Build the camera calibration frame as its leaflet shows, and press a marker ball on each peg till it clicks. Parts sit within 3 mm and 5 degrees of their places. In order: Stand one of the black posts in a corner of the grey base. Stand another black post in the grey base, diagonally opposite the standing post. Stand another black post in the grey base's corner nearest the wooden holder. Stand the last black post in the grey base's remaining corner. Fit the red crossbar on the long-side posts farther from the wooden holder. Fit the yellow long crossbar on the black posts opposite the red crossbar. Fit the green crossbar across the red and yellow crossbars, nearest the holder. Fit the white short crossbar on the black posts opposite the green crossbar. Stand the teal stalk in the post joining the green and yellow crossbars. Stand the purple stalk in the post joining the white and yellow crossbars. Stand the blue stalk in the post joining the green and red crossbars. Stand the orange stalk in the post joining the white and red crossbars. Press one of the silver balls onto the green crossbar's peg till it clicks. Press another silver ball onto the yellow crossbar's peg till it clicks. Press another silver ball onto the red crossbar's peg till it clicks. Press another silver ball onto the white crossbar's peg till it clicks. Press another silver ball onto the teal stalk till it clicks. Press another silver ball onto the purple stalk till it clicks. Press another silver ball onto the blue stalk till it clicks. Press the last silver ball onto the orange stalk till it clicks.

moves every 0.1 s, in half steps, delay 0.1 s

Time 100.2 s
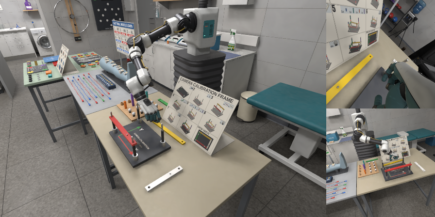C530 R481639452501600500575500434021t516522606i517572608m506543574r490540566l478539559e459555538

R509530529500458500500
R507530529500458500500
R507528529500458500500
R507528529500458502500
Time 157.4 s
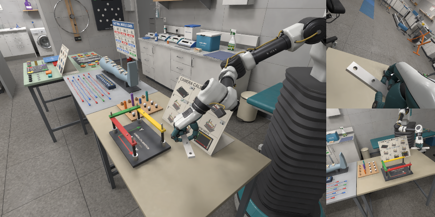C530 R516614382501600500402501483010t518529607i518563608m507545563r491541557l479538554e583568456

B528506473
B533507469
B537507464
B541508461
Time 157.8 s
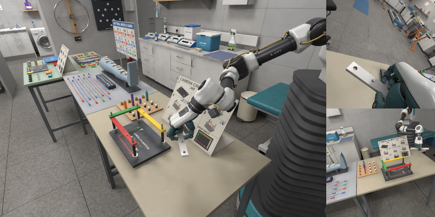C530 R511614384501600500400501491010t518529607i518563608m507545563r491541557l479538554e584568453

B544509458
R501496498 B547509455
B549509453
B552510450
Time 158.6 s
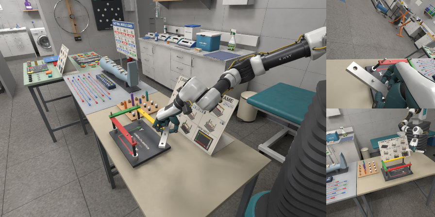C530 R498614397501600500402501519010t518529607i518563608m507545563r491541557l479538554e587568443

B554510448
B552510449
B549509452
B548509454
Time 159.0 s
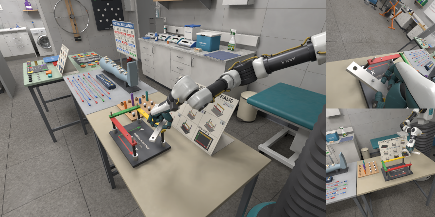C530 R492614405501600500406501533010t518529607i518563608m507545563r491541557l479538554e587568437

B545509457
B542508459
B538507463
B535507467
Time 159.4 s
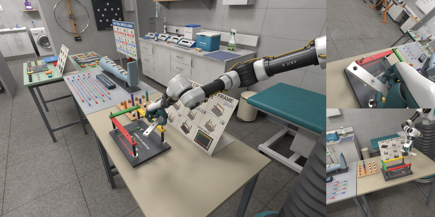C530 R488614413501600500411501545010t518529607i518563608m507545563r491541557l479538554e587568433

B531507471
B526506475
B520504480
B515503485
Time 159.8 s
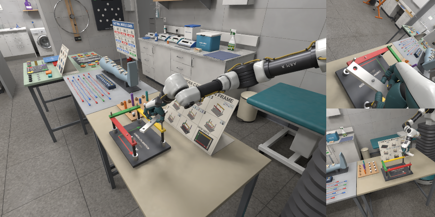C530 R486614417501600500415501552010t518529607i518563608m507545563r491541557l479538554e586568429

B511502490
B505501495
hold
hold
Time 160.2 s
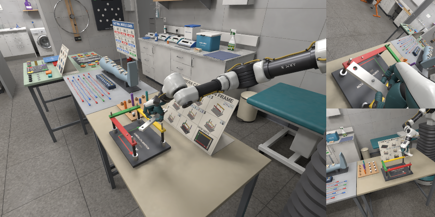C530 R485615419501600500416501555010t518529607i518563608m507545563r491541557l479538554e585568428

hold
hold
hold
R490496492500514500500
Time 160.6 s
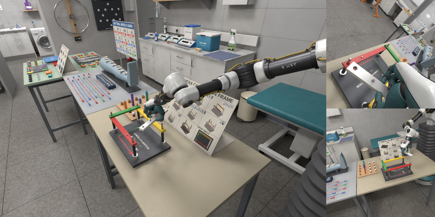C530 R485614420500600500416501554010t518529607i518563608m507545563r491541557l479538554e585568428

R480494486500526500500
R474494478500534500500
R474494478502536500500
R474498478502536500500
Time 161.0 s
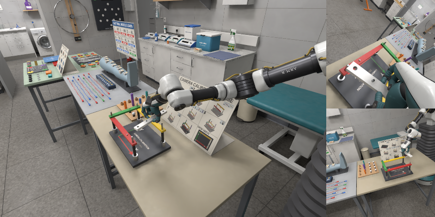C530 R481614417500600499427501568010t518529607i518563608m507545563r491541557l479538554e581575417

R476502479502534501500
R486514485500526502500
R496524493500516502500
R502526500
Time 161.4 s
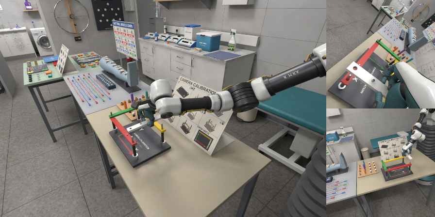C530 R477616414500600499442501581010t518529607i518563608m507545563r491541557l479538554e573578400

R504520499
R504510499
hold
hold
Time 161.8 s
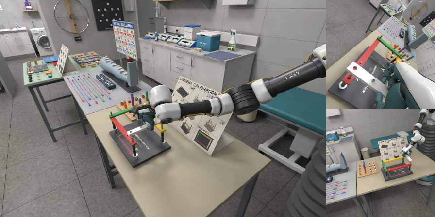C530 R477620414500600499443500582010t518529607i518563608m507545563r491541557l479538554e573579397

hold
hold
hold
R504494501
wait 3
R502498501500498500500
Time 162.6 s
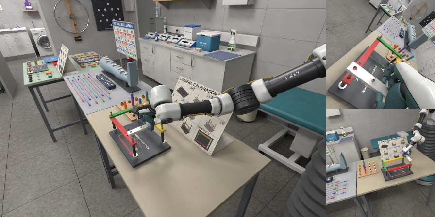C530 R477620414500600499443500582010t518529607i518563608m507545563r491541557l479538554e573579398

R502502501
R502504501500496500500
R504502499
hold
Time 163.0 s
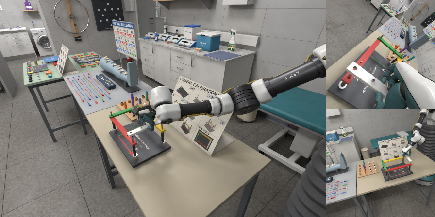C530 R477622414500600499442501581010t518529607i518563608m507545563r491541557l479538554e573579398

R504496499
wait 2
R504498499500498500500
R504502499
R504504499
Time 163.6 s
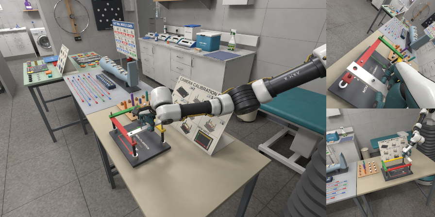C530 R477622414500600499441501581010t518529607i518563608m507545563r491541557l479538554e574580398

R503506497
R503506497
R504504499
R502504500
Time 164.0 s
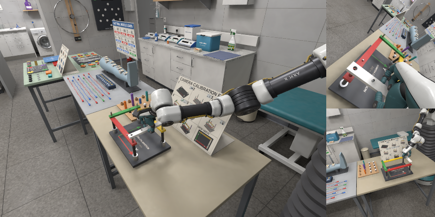C530 R477624414500600499441501580010t518529607i518563608m507545563r491541557l479538554e574580397

R502506500
R504504499
hold
hold
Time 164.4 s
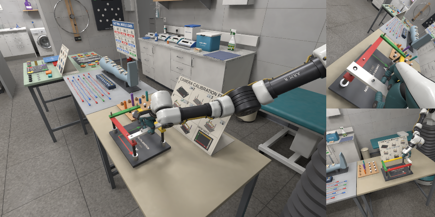C530 R477626414500600499441501580010t518529607i518563608m507545563r491541557l479538554e574581397

hold
R502506500
R502518500
R504526499500498500500
R504522499
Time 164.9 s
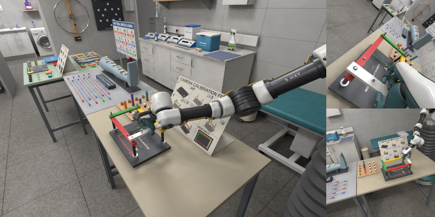C530 R477628414500600499441501580010t518529607i518563608m507545563r491541557l479538554e574581396

R504516499
R504508499
hold
hold
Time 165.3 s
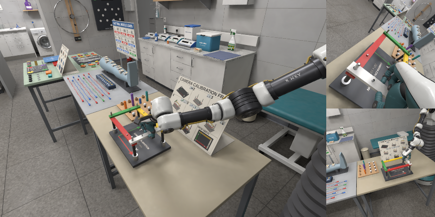C530 R477633414500600499440501580010t518529607i518563608m507545563r491541557l479538554e574582395

Rt500509496i502490495l500500501
Rt500503499i501496499l500500501
Rt500499500i500501500l501500500
Rt500496500i500503500l500500499
Rt499494500i499505500
Rt498492499i498510499m500499505r500500503l500500502
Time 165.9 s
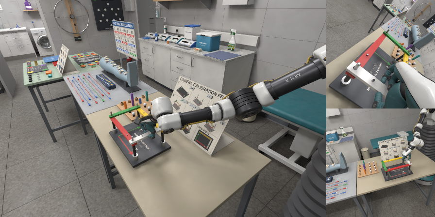C530 R477633414500600500440500580013t518527607i518565608m507545563r491541557l479538554e574582395

Rt499495499i499507499m500498507r500499504
Rt499498500m500498508r499501505l500501504
Rm499500506r499499506
Rl500501503
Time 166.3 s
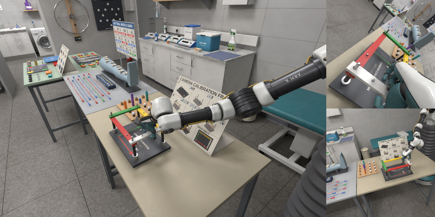C530 R477633414500600499440501580023t517520606i517573607m507543570r490541560l479538556e574582395

R502492500m500501503
R502484500r500500502
R504474499
R504464499
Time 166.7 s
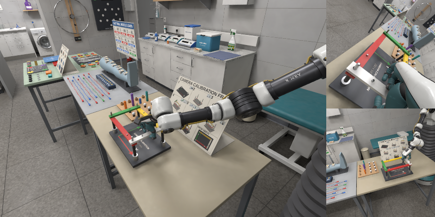C530 R477632414500600499440501580023t516521607i517573607m506544574r490540565l478539559e574582395

R504460499
R504470499
R504484499
hold
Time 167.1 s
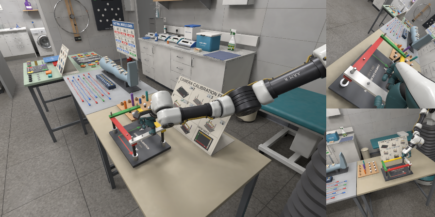C530 R477626414500600499440500580023t516521607i517573607m507544574r490540566l478539559e574581397

R502496500
hold
Rt500500501i500501503
Rt501495508i500507511m499501511
Rt502484516i501520517m498514535
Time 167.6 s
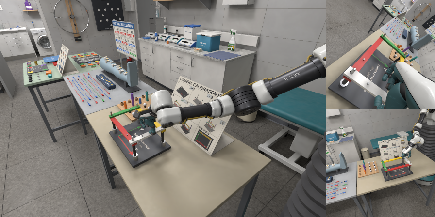C530 R477626414500600499440501580023t516521607i517573608m507544574r490540566l478539559e574581397

Rt499473515i505527513m499536547
Rt498473508i507523505m501558538
Rt498482501i506512500m501545517
Rt499492499m501530503
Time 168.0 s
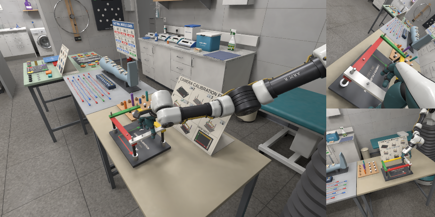C530 R477626414500600499440501580077t516496624i520601625m505575622r490540566l478539559e574581397

Ri501502500m500512499
hold
Rt500499500
hold
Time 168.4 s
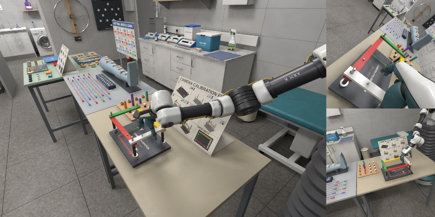C530 R477626414500600499440501580096t515488623i523606624m506606625r490540566l478539559e574581397

hold
hold
R507478494500496500500t500512501i500485501m500487500
R510460489500492500500
R513438485502486501500t500513501i500487500m500487500
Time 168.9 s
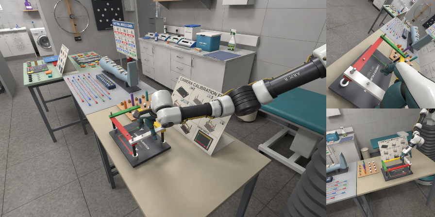C530 R477625414500600499439501580096t515490624i523603625m506604625r490540566l478539559e574581398

R516424480502482501500t500512500i500489500m500487500
R519408477500480500500t500513500i500488500m500488500
R520398472500476500500t500512500i500487500m500488500
R520396472500476500500t500511500i500495500m500490500
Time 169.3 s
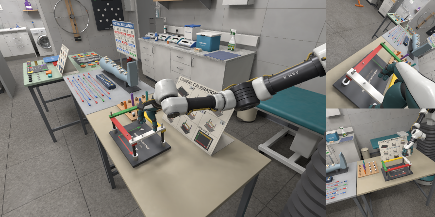C530 R479612411499600501431499572063t515507624i523584625m506585625r490540566l478539559e576579405

R522396472500474500500t500504500i500495500m500495500
R520402472500476500500t500503500m500496500
R519412475500480500500t500503500
R514428480500484500500t500505500i500498500m500497500
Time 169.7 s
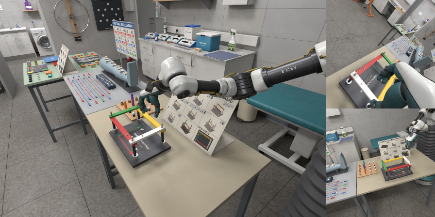C530 R483593406499600501420498560046t515516624i523576625m506577625r490540566l478539559e577572415

R511446485500488500500t500502500i501500500m501500500
R506468490500492500500t500506499i500497499m500497499
Rt500499500i500501500m500501500
Rt500499500i500501500
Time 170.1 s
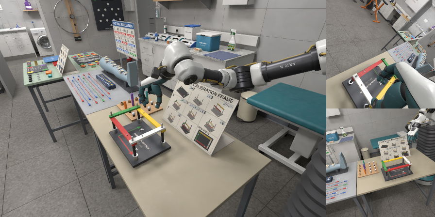C530 R485582403498600501415498553040t515520624i524574625m506574625r490540566l478539559e576567418

hold
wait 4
R501498498
hold
hold
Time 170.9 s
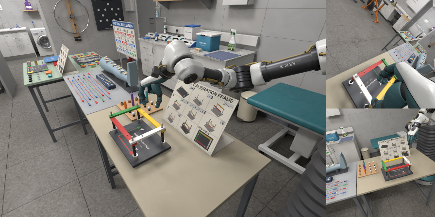C530 R485582403498600501415498552041t515519624i524575625m506575625r490540566l478539559e575567418

hold
B498500500
B491498500
B482496500
B472494500
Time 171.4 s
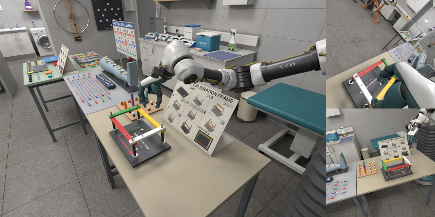C530 R485582403499600501415498552041t515519624i524575625m506575625r490540566l478539559e576567419

B463492500
B455490500
B449489500
B445488500
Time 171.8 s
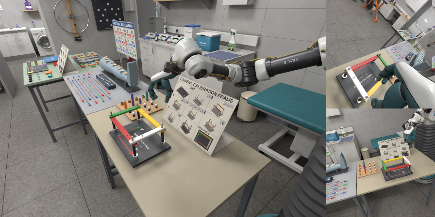C530 R496582414498600501415498552041t515519624i524575625m506575625r490540566l478539559e587566431

R503496497 B442488500
B442488500
B441487500
B445488500
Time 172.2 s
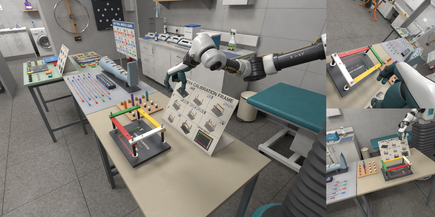C530 R513582432499600501415498552041t515519624i524575625m506575625r490540566l478539559e604567448

B448489500
B453490500
B460491500
B469493500
